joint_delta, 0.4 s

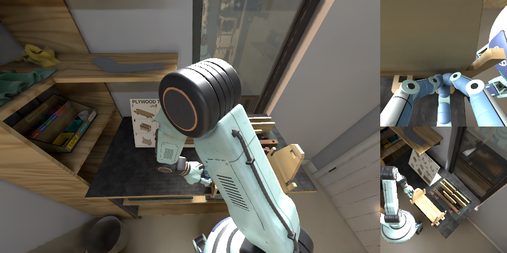R joints -27 30 130 -37 56 -70, 255 7 68, -23 -64 -73, -69 64 -34, 0, tips 0 -6 146, 6 1 146, -4 4 146. Torso joints 303. Base. Camera 43 181 697, 65 -25 -72, -37 -93 0

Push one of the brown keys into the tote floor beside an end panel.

R508502503496485496512t500516492i481492488m516490488 T499 B500500500
